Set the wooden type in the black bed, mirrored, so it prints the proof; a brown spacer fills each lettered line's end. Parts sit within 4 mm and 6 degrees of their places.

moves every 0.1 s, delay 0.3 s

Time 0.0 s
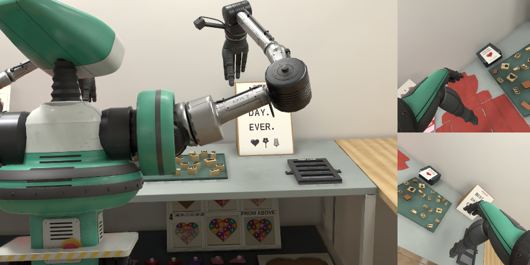C514 R519557638500600500498500600096t515488623i521606624m504606625r487607622l472604602e547547543 L408576666499600499502499400096t515512623i521394624m504394625r487393622l472396602e338561604

hold
R500495499 L500495499e504507502
R500487498501500500500e499486495 L500486498501500500500e512514503
R500480498e498475493 L500480498e518514502
R500480498e498471493 L500480499e521511499
R500489500e498478496 L499490501e521514499
R500498503499500500500e499490499 L499499502e518518500
L500505503499500500500e511514501
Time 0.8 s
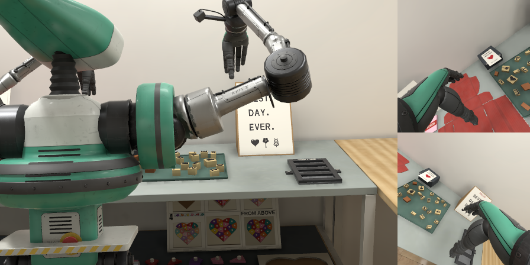C514 R519552637500600500498500600096t515488623i521606624m504606625r487607622l472604602e546541542 L408571665500600500501500400096t515512623i521394624m504394625r487393622l472396602e342564605

Le505505501
hold
hold
hold
B504502499
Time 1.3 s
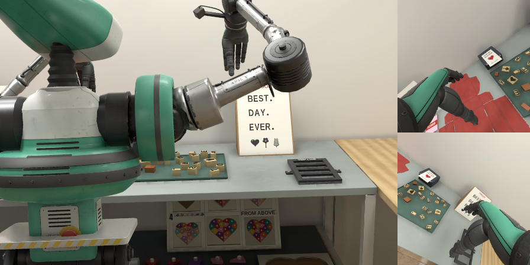C514 R519550638500600499498501600096t515488623i521606624m504606625r487607622l472604602e546535541 L408569666500600499502499400096t515512623i521394624m504394625r487393622l472396602e349571605

B512505499
B520509498
B526512498
B531514497
B534515497
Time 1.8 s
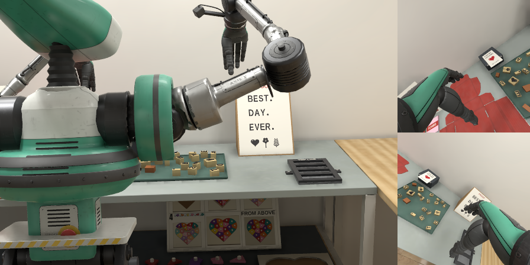C514 R518550640500600500498500600096t515488623i521606624m504606625r487607622l472604602e545535543 L407568668500600500501500400096t515512623i521394624m504394625r487393622l472396602e349571608

B534515496
B533515496
L500499499 B531513497
B526511498
B520509498
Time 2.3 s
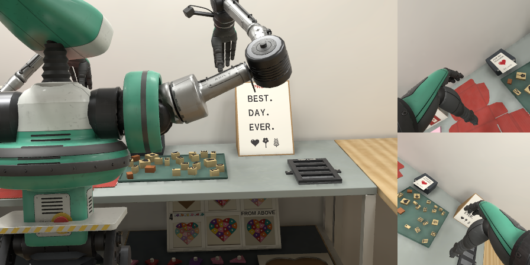C514 R511550657500600499500501600096t515488623i521606624m504606625r487607622l472604602e538535558 L400569686500600499500499400096t515512623i521394624m504394625r487393622l472396602e342571625

B512506499
hold
hold
hold
hold
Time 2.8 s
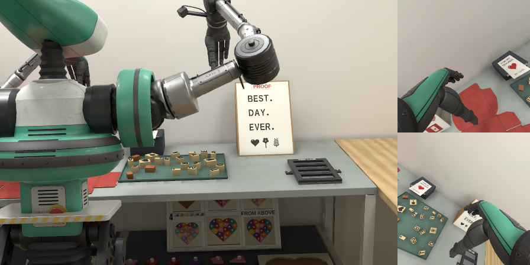C514 R507550667500600499500501600096t515488623i521606624m504606625r487607622l472604602e532535569 L396569697500600499499499400096t515512623i521394624m504394625r487393622l472396602e337571637

hold
hold
hold
hold
hold
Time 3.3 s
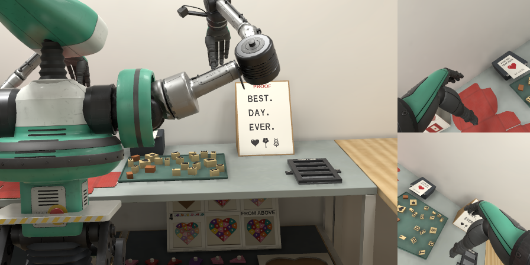C514 R507550667500600499500501600096t515488623i521606624m504606625r487607622l472604602e532535569 L397569697500600499499499400096t515512623i521394624m504394625r487393622l472396602e337571637

Ri499500500m500490500r500497501
Ri497500500m500466493r500476499l501488505
Ri495500500m501446471r501442481l505457504
Ri495500500m502453457r502442455l507438480
Rm501476463r503466451l505453456
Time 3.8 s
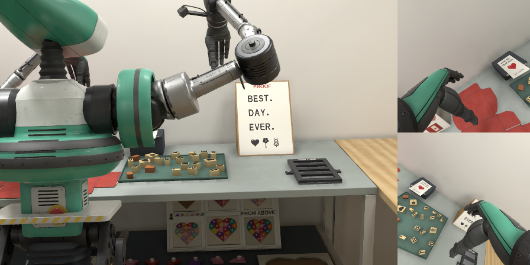C514 R507550666500600499500501600096t515488623i520606624m504599625r487604622l472604603e532535569 L397569697500600499499499400096t515512623i521394624m504394625r487393622l472396602e337571637

Rm501493482l502481459
Rm501498493l500499478
Rm500500495l501500495
Rm500500496r500500496l501501497
Rt500501500i500496501
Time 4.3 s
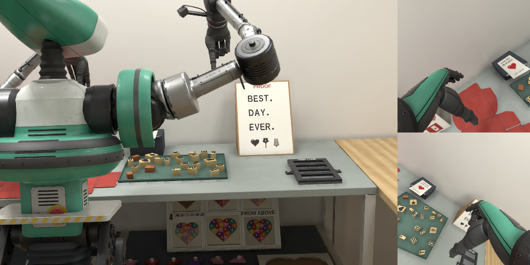C514 R507550666500600499500501600072t515488623i515605624m506544579r490540571l478538565e532535569 L397569697500600499499499400096t515512623i521394624m504394625r487393622l472396602e337571637

R498505501500499500500t500506502i500488502 L500494500e499493501
R494513503500497499500t500511501i500483501 L500485500e497483501
R490523505500494499500t500515501i500487501 L500473499e497471501
R486532507500491498500i500489500 L500463499e498462500
R482541509500489498500t500510500i500488500 L500456499e499455497
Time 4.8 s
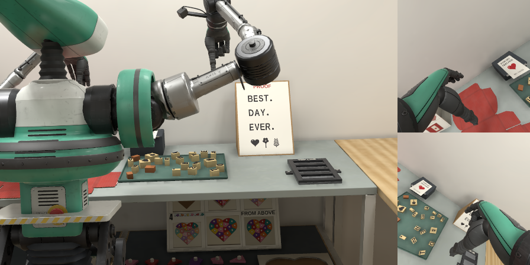C514 R506551667500600499499501600064t515491624i515596625m506543574r490540566l479539560e532536569 L397567697500600499499499400096t515512623i521394624m504394625r487393622l472396602e337570638

R480547511501488497500t500511500i500490500 L500452499e503453495
R479550511501488497500t500511500i500495500 L500456499e507462495
R478552511501487498500t500510500i500496500 L500466499e509474496
R478551512501487498500t500501499i500494499l500500499 L500476500
R478550513502487497500t500498500i500499500 L500485500
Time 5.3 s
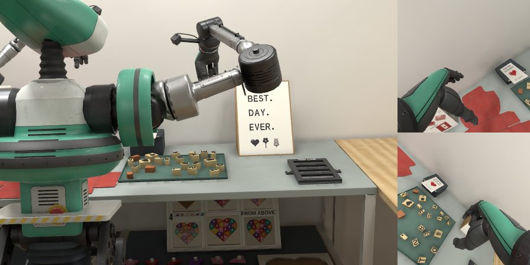C514 R498572671505600500481501598034t515511625i515577626m506543574r490540566l479539560e534541572 L397546697500600499500499400096t515512623i521394624m504394625r487393622l472396602e337549637

R477551512502487497500t500503500i500499500 L499494500
R477551512502487498500t500511499i501491499m500500499r500500499 L499497500
R479549511502487498500t500501500i500499500m500500499
R481545511502488498500t499500500i500503500m500500501r500501500
R483537509502489499500t500498500m500500501r500500501l500500501
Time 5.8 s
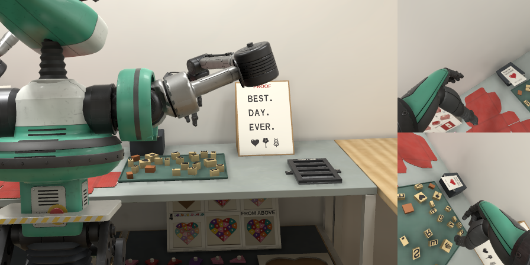C514 R486599677509600503458501591026t515517625i515573625m506543574r490540566l479539559e532539579 L397537696500600499500499400096t515512623i521394624m504394625r487393622l472396602e340541635

R486528507502491499500
R491519505502494499500
R495513503502496500500
R498507501
hold
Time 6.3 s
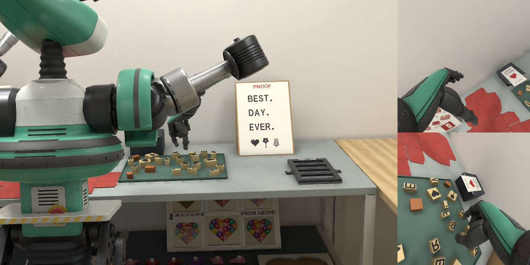C514 R477619682511599507442501581024t515520624i515574625m506543574r490540566l479539560e527537593 L397537697500600499500499400096t515512623i521394624m504394625r487393622l472396602e340541635

hold
R499508500
R499516500499501500500
R499518500
R500513500
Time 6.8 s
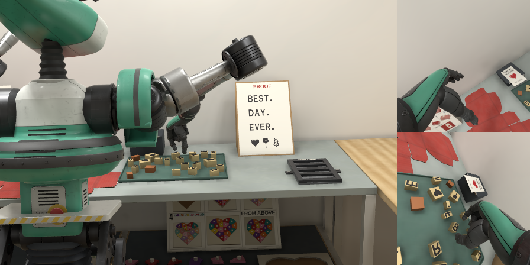C514 R476622682511599509440499580024t515520624i515574625m506543574r490540567l479539560e526537595 L397537697500600499500499400096t515512623i521394624m504394625r487393622l472396602e340541635

R500507499
hold
hold
hold
hold
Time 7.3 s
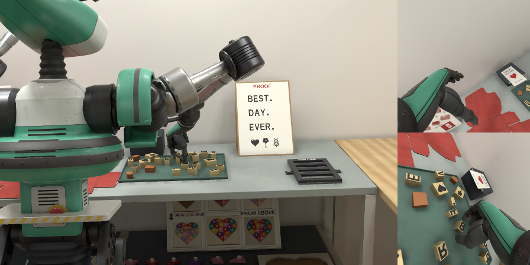C514 R476629682511599507440500580024t515520624i515574625m506543574r490540567l479539560e525538599 L397537697500600499500499400096t515512623i521394624m504394625r487393622l472396602e340541635

hold
hold
R500499501
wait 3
Rt500505500i500495500
Rt500510500i500490500
Rt500503500i500497500r500500499l500500499
Rt500507499i500493499m500500498r500500498l500500498
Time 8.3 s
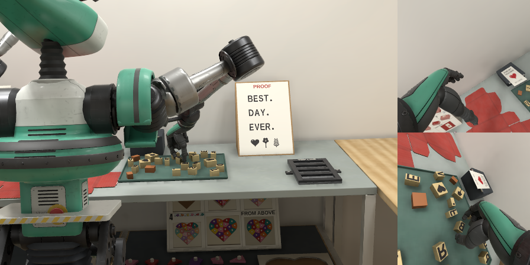C514 R476629683511599508440500580024t515520624i515574625m506543574r490540567l479539560e525538599 L397537697500600499500499400096t515512623i521394624m504394625r487393622l472396602e340541635

Rt500502500i500496500m500501500r500501500l501500500
Rm500500501r500500501l500500501
Ri500498500m500500501l500500501
Rt501506498i501494498m500500498r500500498l500500498
Rt501511497i501490497m500500497r500500497
Rm500500497r500500497l501500497
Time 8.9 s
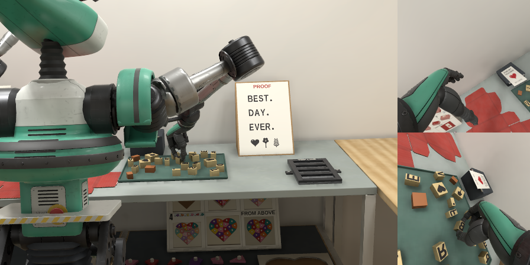C514 R476629683511599508440500580013t515527624i515566626m506544573r490540566l479539559e525538599 L397537697500600499500499400096t515512623i521394624m504394625r487393622l472396602e340541635

R500496500t501511497i501489497m500500497r500500497l501501497
R500489499m500500497r500500497
R501482499m500500497r500500497l500500498
R503478499m500500497r500500497l500500498
R509478499
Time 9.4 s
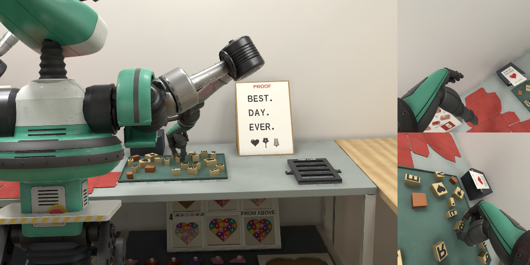C514 R476628683511599508440500580011t515529624i515565625m506544570r490540562l479540556e525538599 L397537697500600499500499400096t515512623i521394624m504394625r487393622l472396602e340541635

R519483497m500500497r500501497l500501498
R532489495
R544495494t500511498m500500497l500501498
R553498492500502500500m500501498r499501499
R559500490501503500500
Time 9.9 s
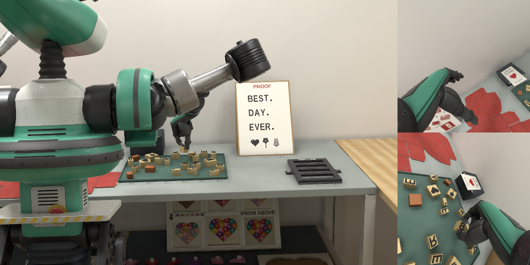C514 R482618682511599508440500580011t515529624i515565625m507544565r491540558l479541553e529539592 L396537697500600499500499400096t515512623i521394624m504394625r487393622l472396602e340541635

R560500490502505500500
R560501490502507500500t501511497r500502499
R560501490503510500500
R561501490504512501500e494544480
R562500490504513500500
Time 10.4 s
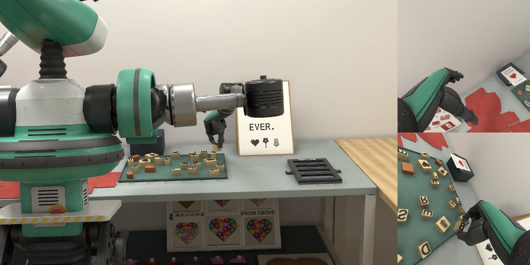C514 R511617678510599510445497583011t515529624i515565625m507545563r490542557l478541551e537560574 L397537696500600499500499400096t515512623i521394624m504394625r487393622l472396602e340541635

R563499490504514499500
R563499490505514499500
R563499491505514499500
R563499491505513499500e499503498
R562499490505513499500e501498501
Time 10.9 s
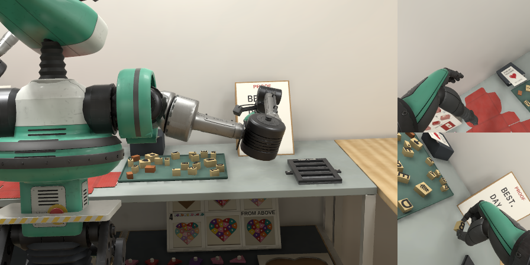C514 R543617674511598515464489593011t515529624i515565625m507545563r490543556l478541551e534582564 L397537697500600499500499400096t515512623i521394624m504394625r487393622l472396602e340541635

R560498490505514498500
R557497491505513498500
R550498492504511498500
R540498494503510498500
R529499496503508498500
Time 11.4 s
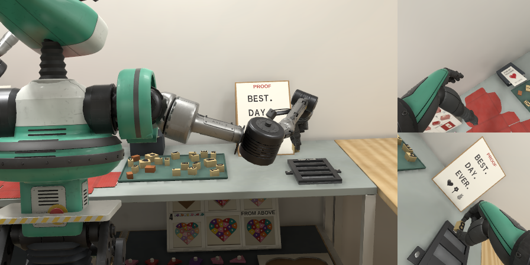C514 R573618670515597521485481597011t515529624i515565625m507545563r490543556l478541551e534585564 L397537697500600499500499400096t515512623i521394624m504394625r487393622l472396602e340541635

R518501498502505498500
R509502499501503498500
hold
hold
hold
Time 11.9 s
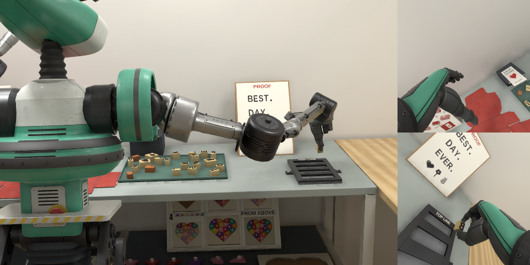C514 R592618667520595524499476597011t515529624i515565625m507545563r490543556l478541551e534583567 L397537697500600499500499400096t515512623i521394624m504394625r487393622l472396602e340541635

R499506501500501501500
R498513501
R498516501500501501500
R499515500
R500512499e500501499
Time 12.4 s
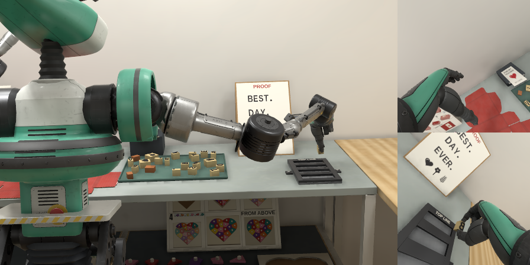C514 R592620668520595524501476597011t515529624i515565625m507545563r490543556l478541551e534583567 L397537696500600499500499400096t515512623i521394624m504394625r487393622l472396602e340541635

R500509499
R499505497
R499502495499500500500
R499500498493500500500
R500500502487500500500
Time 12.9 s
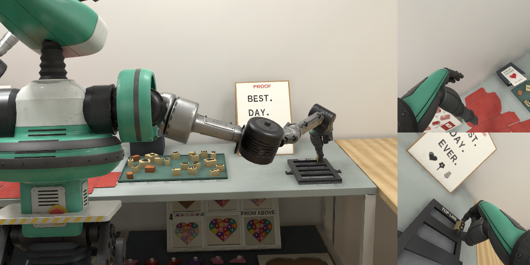C514 R592627668520595524502476597011t515529624i515565625m507545563r490543556l478541551e534585567 L397537697500600499500499400096t515512623i521394624m504394625r487393622l472396602e340541635

R501500503485500500500e505477520
R503500501486500500500
R504500500489501500500
R505500500494501500500
R504501500
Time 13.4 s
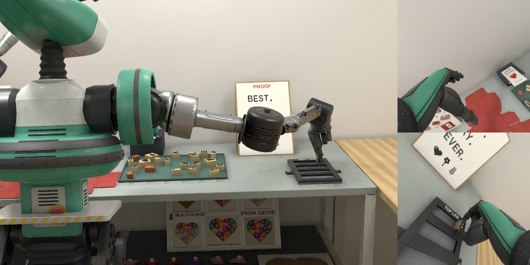C514 R591628668520598507501493600011t515530624i515566625m507545563r490543556l478541551e535579571 L396537697500600499500499400096t515512623i521394624m504394625r487393622l472396602e340541635

R504501499499500501500
R503501499
R502501499500500501500
hold
hold
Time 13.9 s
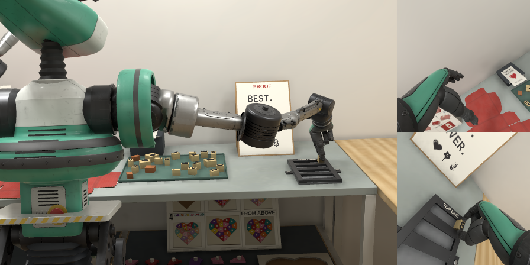C514 R592628669519598500501500600011t515530624i515566625m507545563r490543556l478541551e534578579 L397537697500600499500499400096t515512623i521394624m504394625r487393622l472396602e340541635

Rt500507498i501491497
R501502499t500502499i500497499
Rt500499500i500501500
R501500499t500499500i500501500
Rt500498500i500501500
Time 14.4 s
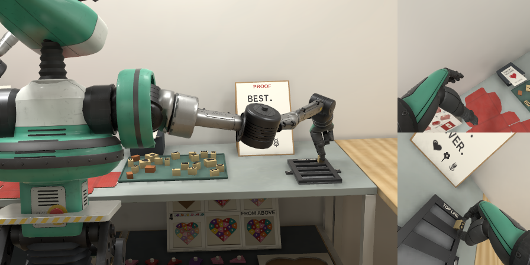C514 R593628669518598500501500600011t515530624i515566625m507545563r490543556l478541551e534579580 L396537697500600499500499400096t515512623i521394624m504394625r487393622l472396602e340541635

R500497500t500497500i500502500
R499492500t500494500i500505500m500500502r500499501l500499501
R497485500t500493500i500505500m500499506r500499502l501498503
R490478499m500500506r500498506l500498505
R482476500500501500500m500500506r500499504
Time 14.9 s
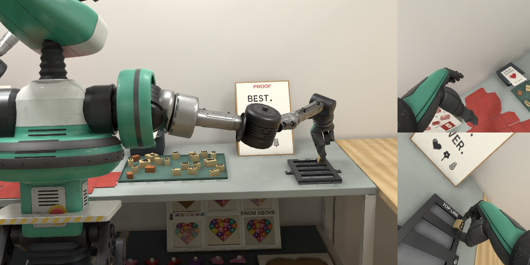C514 R593628668518598500501500600016t515527624i515570625m507545563r490543556l478541551e534579580 L397537697500600499500499400096t515512623i521394624m504394625r487393622l472396602e340541635

R475484502t500499501m500500505l500500502e504488482
R472494502500500501500m500499504r500498503l501500502e500506485
R473500500m500500502r500498503
R471501500500501501500m500500501r500499503
R458500500499502501500l500500502
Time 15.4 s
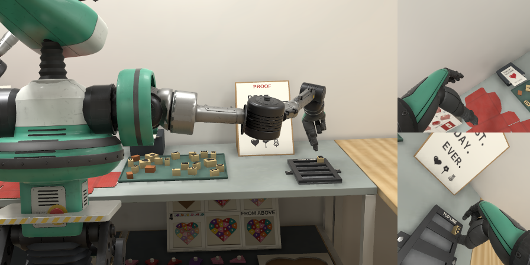C514 R585619668519598500502500600024t514520624i515574625m507544572r490541561l478539556e536572573 L397537696500600499500499400096t515512623i521394624m504394625r487393622l472396602e340541635

R444500498499502501500r500501501
R438500498500502501500r500501501
R438500499500502501500r500501501
R438500499499502502500
R437501499499502502500e499502495
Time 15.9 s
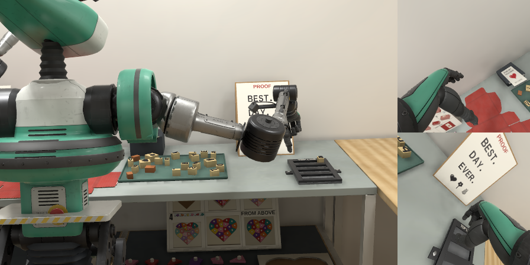C514 R566619667518598499505500600024t514520625i515574625m507544574r490539565l479539559e534583565 L397537697500600499500499400096t515512623i521394624m504394625r487393622l472396602e340541635

R438501499499502501500
R438501498499502501500
R438500498500503502500
R439500498500503501500
R439500499500502501500e510465521
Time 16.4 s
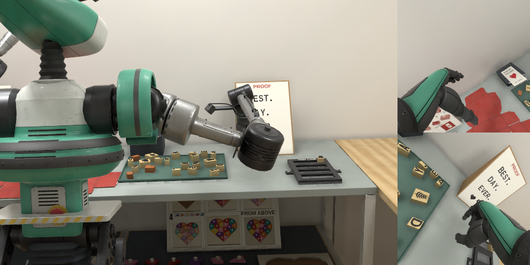C514 R534618666517598498510500600024t514520625i515574625m507543574r490540566l479539559e533587561 L397537697500600499500499400096t515512623i521394624m504394625r487393622l472396602e340541635

R441499500500502501500e513435528
R451499499500503501500e507411534
R461499498500503501500e495416535
R462500499499502502500e486436536
R454499500500502502500e478447543
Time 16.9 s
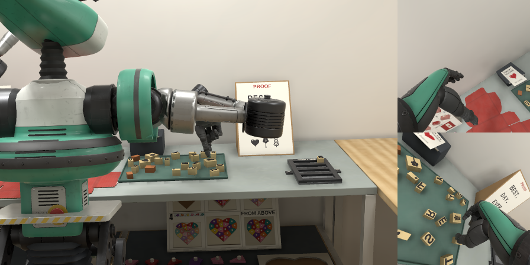C514 R498618665516599498515500599024t515520625i515574625m507543574r490540566l479539559e537571570 L397537697500600499500499400096t515512623i521394624m504394625r487393622l472396602e340541635

R445500500500502502500e468453551
R438500499500502502500e462464554
R437500499500502501500e459477553
R440500499500502501500e462491548
R444500498500502502500e469506542
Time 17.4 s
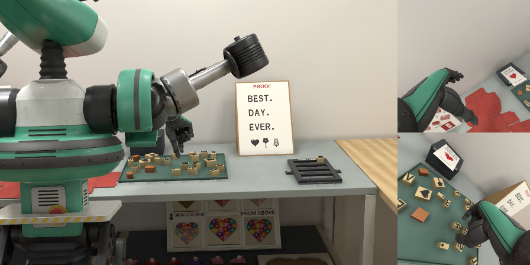C514 R474618664515599497519500598024t515520625i515574625m507543574r490540566l479539559e527535592 L397537696500600499500499400096t515512623i521394624m504394625r487393622l472396602e340541635

R454503498500502502500e475515535
R464507499e477512528
R476509499500501501500
R486508500
R494506500
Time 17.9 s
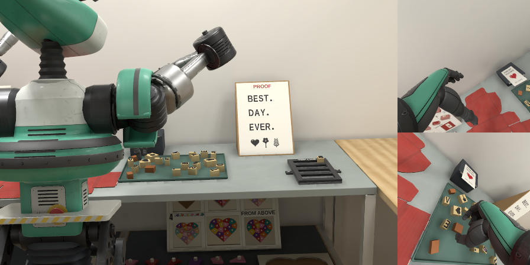C514 R445619662514599496523501597024t515520625i515574625m507543574r490540566l479539559e508532617 L397537697500600499500499400096t515512623i521394624m504394625r487393622l472396602e340541635

hold
hold
hold
R503503501501499499500
R505508503
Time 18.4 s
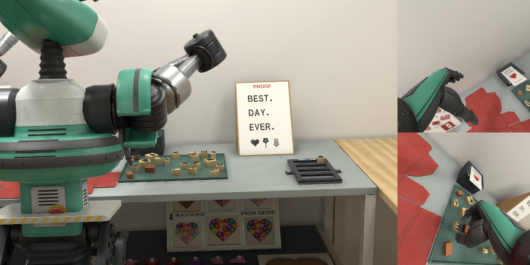C514 R440622662513599496524501597024t515520625i515574625m507543574r490540566l479539559e501534623 L397537697500600499500499400096t515512623i521394624m504394625r487393622l472396602e340541635

R504512502
R502514501
R500512500
R500508500
hold
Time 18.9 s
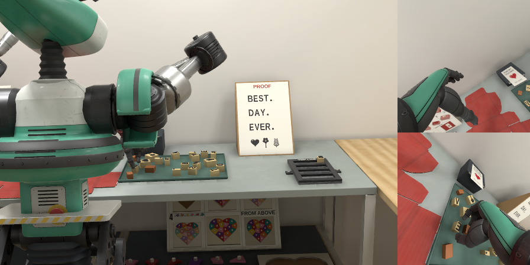C514 R441626663514599497523500597024t515520625i515574625m507543574r490540566l479539559e501536623 L397537697500600499500499400096t515512623i521394624m504394625r487393622l472396602e340541635

hold
hold
Rt500506500i500494500
Ri500489500
Rt500506500i500495500
Rt500505500i500495500
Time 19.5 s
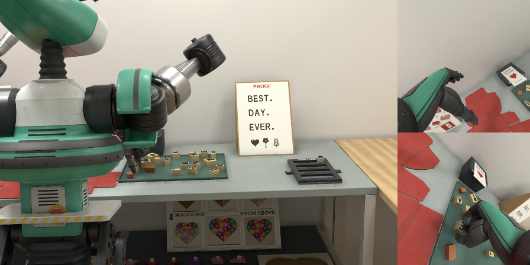C514 R441629663514599497523500597024t515521625i515574625m507543574r490540566l479539559e501537624 L397537697500600499500499400096t515512623i521394624m504394625r487393622l472396602e340541635

Rt501503499i501496499
Rt501507498i501491498m500500499r500500498l500500499
Rt501512497i502488497m500500497r500500497l501500497
Rt501512497
R500496500t501512497i502489497m500500497r500500497l501501497
R500489500t501512497m500500497r500500497
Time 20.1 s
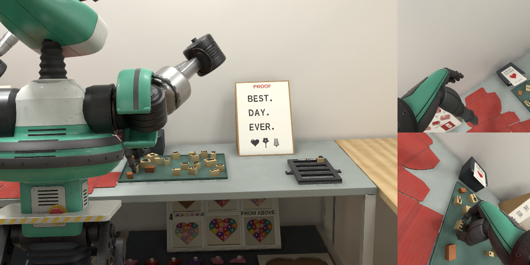C514 R441629663514599497523500597012t515528624i515565625m507544573r490540565l479539559e501537624 L397537697500600499500499400096t515512623i521394624m504394625r487393622l472396602e340541635

R501482499i501488497m500500497l500500498
R503478499m500500497r500500497l500500498
R509479500
R519483501501499499500m500500497r500501497l500501498
R532489500
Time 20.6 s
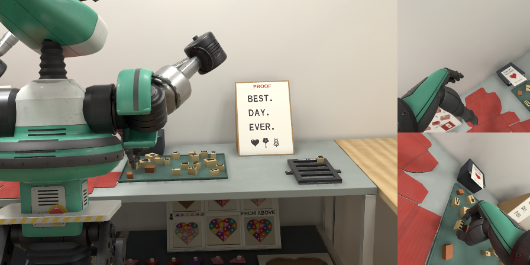C514 R442625663514599497523500597011t515528624i515564625m507544568r491540561l479540555e502535623 L397537697500600499500499400096t515512623i521394624m504394625r487393622l472396602e340541635

R545495501501498499500i502489497m500500497r499501498l500501498e540510465
R554499501502498499500
R560500500503498499500
R562499500503497499500t501511497m500501499r500502499l500501500
R562499500503497498500
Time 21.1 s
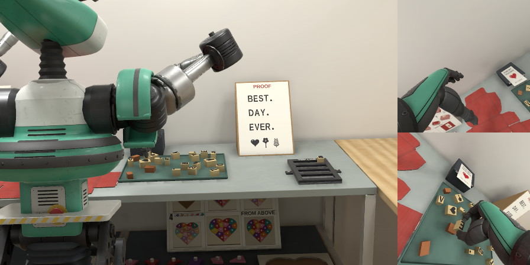C514 R455618664515599499521498598011t515528624i515564625m507544564r490541557l479541552e515534611 L396537697500600499500499400096t515512623i521394624m504394625r487393622l472396602e340541635

R562500500503497498500
R562501500503497499500
R562501501503497499500e502569444
R562501500502497498500e494552455
R563500500503498498500e491535464
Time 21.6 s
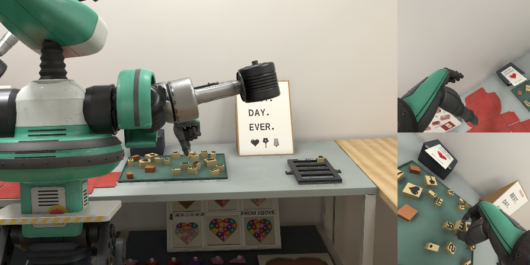C514 R487617665516599505516493598012t515528624i515564626m507545562r490543556l478542551e536555579 L397537696500600499500499400096t515512623i521394624m504394625r487393622l472396602e340541635

R562500501503498498500
R563499501503497498500
R563500500503497498500
R563499501504497498500
R563499501504498498500
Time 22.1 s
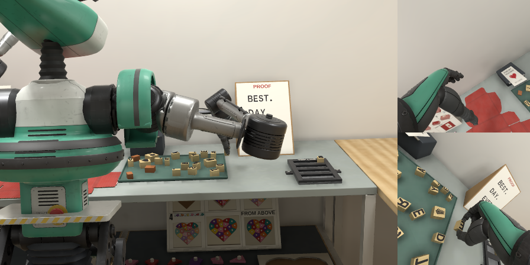C514 R520618666517598510511488599012t515528624i515564626m507545562r490543556l478542551e534581557 L396537697500600499500499400096t515512623i521394624m504394625r487393622l472396602e340541635

R563499501503498499500e502495503
R562499500503497499500e504492508
R561498500503497498500e505491512
R557499500503498498500e505491515
R550501501503498498500e505490517
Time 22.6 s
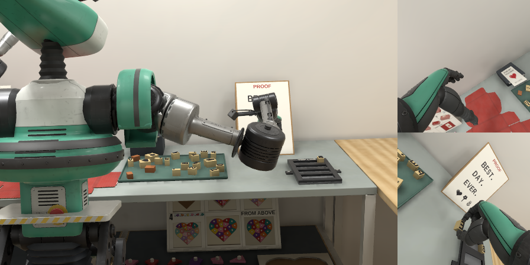C514 R554618668518597516506482598012t515528624i515564626m507545562r490543556l478542551e533584554 L397537697500600499500499400096t515512623i521394624m504394625r487393622l472396602e340541635

R540503500e504490515
R529506499502499499500e503492512
R517508500
R509507500501500499500
hold
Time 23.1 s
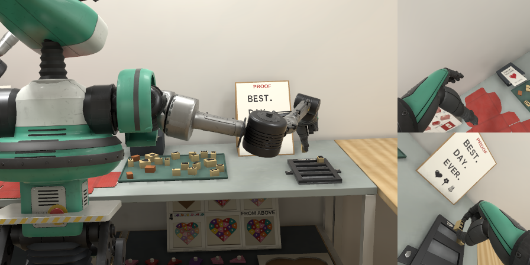C514 R582619669518596522501478598012t515528624i515564626m507545562r490543556l478542551e535579562 L397537697500600499500499400096t515512623i521394624m504394625r487393622l472396602e340541635

hold
hold
R501502497502501498500
R502504495503502496500
R502509496
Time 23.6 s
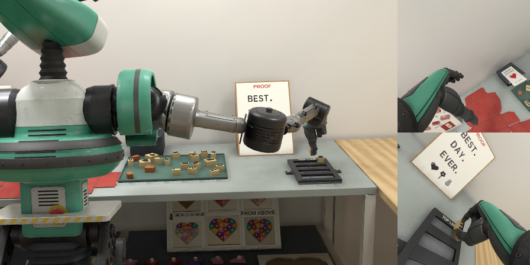C514 R587622669519595523500476597012t515528624i515564626m507545562r490543556l478542551e536577564 L397537697500600499500499400096t515512623i521394624m504394625r487393622l472396602e340541635

R500512498501500499500
R500512499
R500509499
R500505497
R499502495499500500500
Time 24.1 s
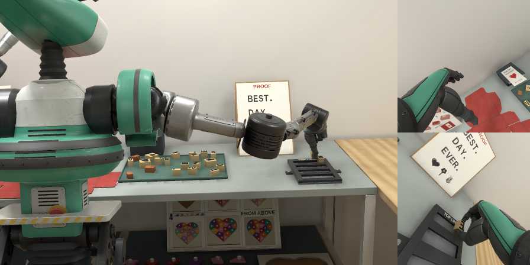C514 R588624668523594526501473596012t515528624i515564626m507545562r490543556l478542551e535581561 L397537696500600499500499400096t515512623i521394624m504394625r487393622l472396602e340541635

R499501497493500500500
R500501501487500500500i502487496
R500501504484500500500
R501501504484501500500
R503500502489501500500
